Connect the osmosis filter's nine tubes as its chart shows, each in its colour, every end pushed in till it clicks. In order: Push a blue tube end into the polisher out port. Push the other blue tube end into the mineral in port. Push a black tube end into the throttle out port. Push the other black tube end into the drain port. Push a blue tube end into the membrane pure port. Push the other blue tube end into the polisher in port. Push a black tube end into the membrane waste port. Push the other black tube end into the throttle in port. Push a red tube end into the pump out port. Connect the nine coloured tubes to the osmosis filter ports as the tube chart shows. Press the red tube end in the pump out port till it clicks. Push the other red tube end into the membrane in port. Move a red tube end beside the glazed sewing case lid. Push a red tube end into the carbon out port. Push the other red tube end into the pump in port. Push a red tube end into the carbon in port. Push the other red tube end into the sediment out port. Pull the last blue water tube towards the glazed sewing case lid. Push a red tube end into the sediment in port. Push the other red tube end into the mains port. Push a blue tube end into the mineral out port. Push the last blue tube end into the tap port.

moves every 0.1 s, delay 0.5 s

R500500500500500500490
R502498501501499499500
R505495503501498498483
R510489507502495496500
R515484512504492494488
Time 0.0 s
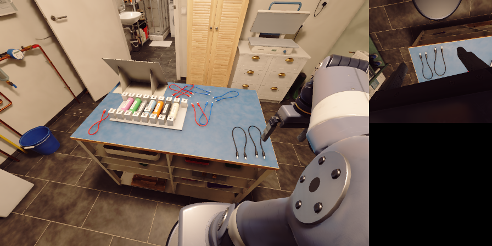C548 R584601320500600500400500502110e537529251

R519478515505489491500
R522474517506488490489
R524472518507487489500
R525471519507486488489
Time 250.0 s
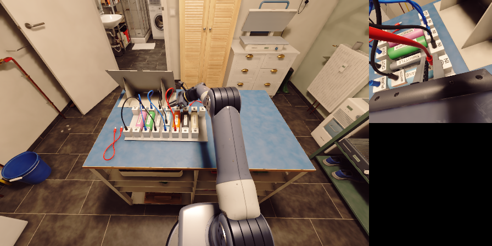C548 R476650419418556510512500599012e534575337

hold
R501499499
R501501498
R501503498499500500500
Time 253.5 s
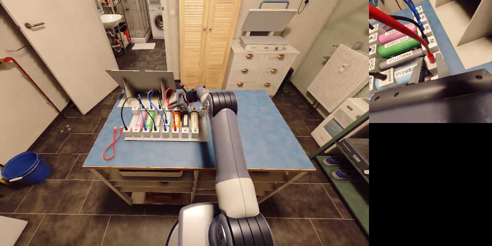C548 R478655421418556511513500599024e535581341

hold
R501498499
hold
hold
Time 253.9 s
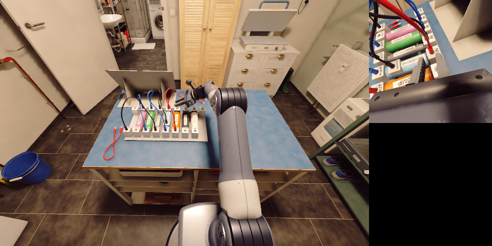C548 R489647420418556511513499599024e540576338

R500495499499502500500
R500490500498504501500
R500482500497508502500
R500475501496511503500
R498468500495514504500
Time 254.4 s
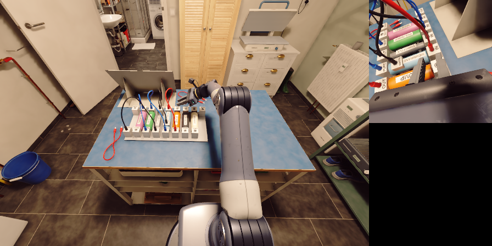C548 R491645420418556511513499599024e542575337

R497466500493516506500
R497465500493516507500
R496465500493516507500
R495465499493516507500
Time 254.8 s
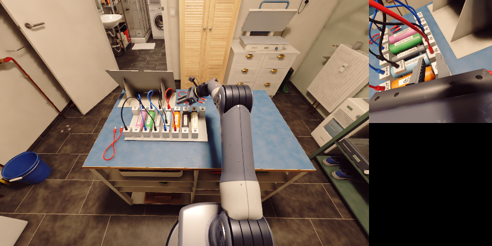C548 R491642420418555515519503598024e542571335

R494466498493516508500
R493468498494515509500
R491469498494515510500
R490470497493514510500
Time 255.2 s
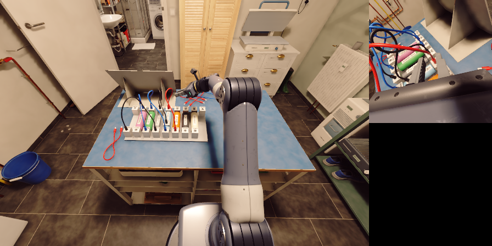C548 R490628421419551528540514590024e541561328

R489471496492513511500
R487472495492513511500
R486473495493513512500
R484475494493512513500
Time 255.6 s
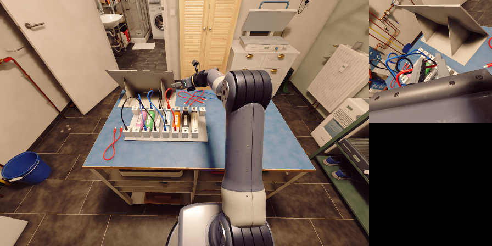C548 R487613421422545542558529576024e539552319

R483477494492511513500
R482478493492510513500
R480479493491510514500
R479481492491510514500
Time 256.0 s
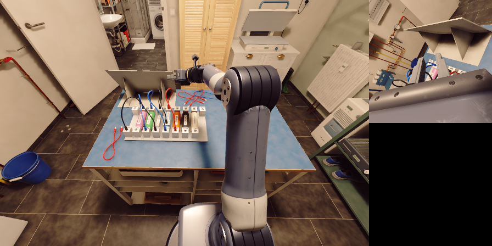C548 R482601420425539554566547558024e536545310

R477483491491509514500
R476485491491508514500
R475487491491507514500
R472488489490507515500
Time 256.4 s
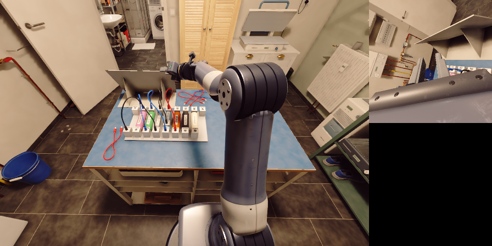C548 R474591418428532562564566540024e533541304

R471490488490507515500
R470492488490506514500
R468494488489505514500
R468496488489505514500
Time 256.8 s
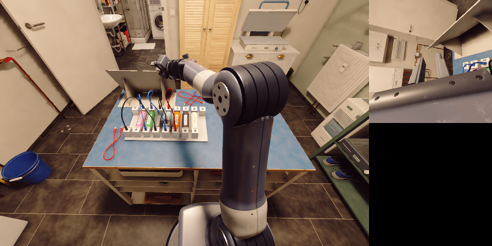C548 R464584415431527568553582521024e530539299

R468498488489505514500
R468500488489505513500
R472501489490505512500
R484500493494503508500
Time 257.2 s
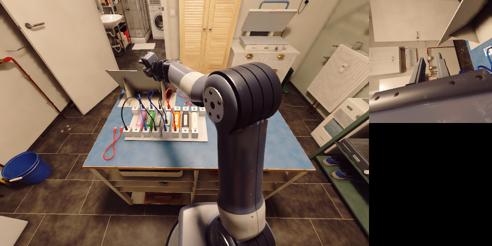C548 R451580410433523571535594502024e525538296

R496500497
hold
R501499499
R499499499499500501500
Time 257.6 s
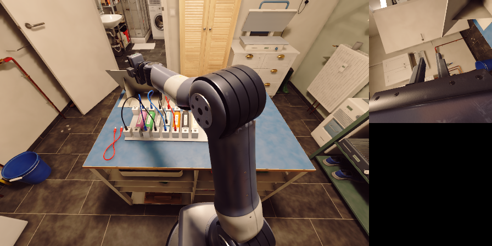C548 R437580405435522572515598483024e519539295

R489502495495502505500
R480504491491504509500
R478505491490505510500
R483506493491505509500
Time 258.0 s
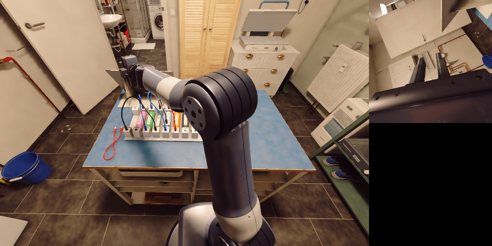C548 R432580403435522573507597478024e517540295

R485507493491504508500
R483509493490505509500
R480512492489506510500
R480515492488507511500
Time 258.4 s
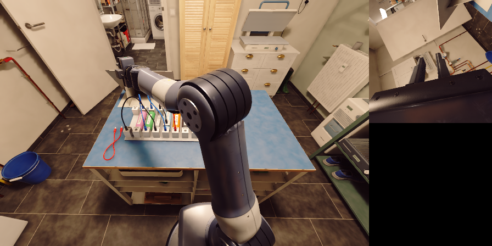C548 R427581402436522574500596471024e515541295

R482516492487508511500
R482519493487509511500
R484520493488509510500
R485522494488509510500
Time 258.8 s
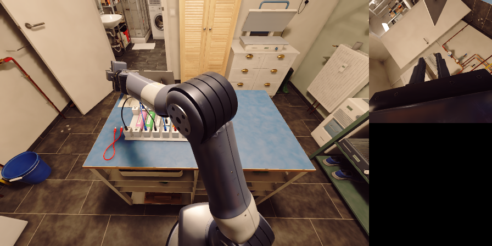C548 R419585399439525575484589458024e510543295

R487523494488510510500
R488525495488510510500
R489527494488510510500
R491529495488511509500
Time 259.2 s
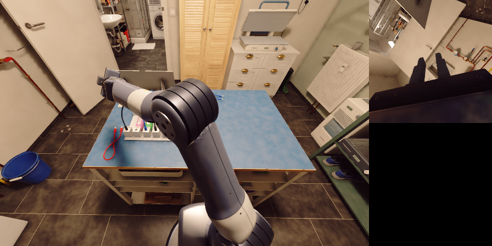C548 R410592396444530577465576445024e503547296

R491530495488512509500
R492531496488513509500
R494532497489513508500
R496534497490513508500
